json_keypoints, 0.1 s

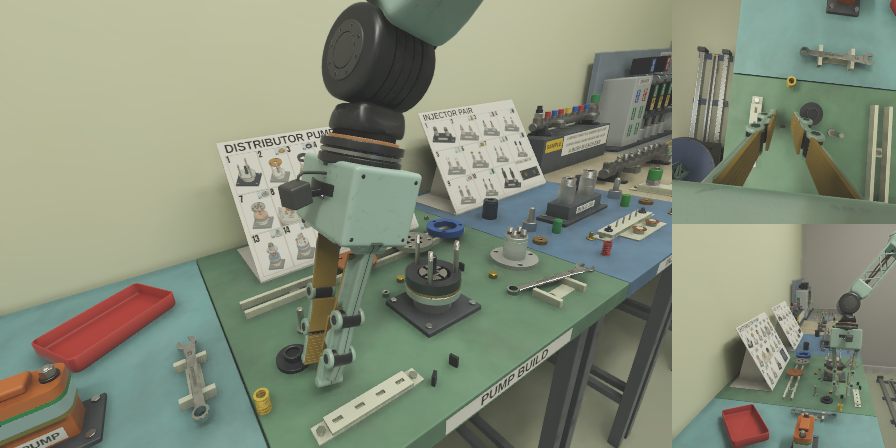R 783 -251 44, 23 18 -96, 59 -80 0, 30. Base. Camera 695 54 344, 17 -91 -37, -99 -15 -9
{"arm": {"points": [755.3, -271.7, 158.6, 768.5, -230.6, 43.9, 797.9, -270.5, 43.8]}, "base": [0.0, 0.0, 0.000]}

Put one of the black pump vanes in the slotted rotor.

{"arm": {"points": [755.3, -271.9, 151.8, 777.4, -243.0, 37.0, 789.2, -259.1, 37.0]}}
